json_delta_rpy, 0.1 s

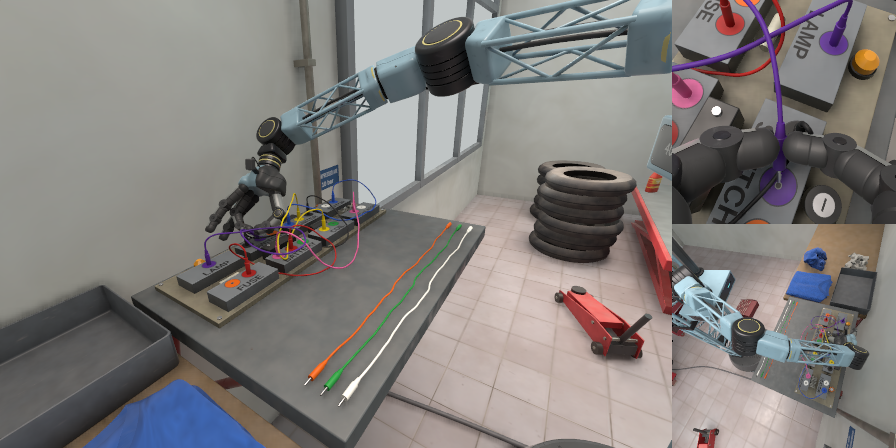R 902 -32 67, -10 70 -71, 99 14 0, 2, tips 0 -16 159, 30 94 176, 0 9 161, -30 95 176. Base. Camera 416 526 378, 39 -84 -39, -91 -40 -5

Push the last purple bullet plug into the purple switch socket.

{"arm": {"position": {"x": -1.8, "y": -0.7, "z": -1.7}, "grip": 0.00}}
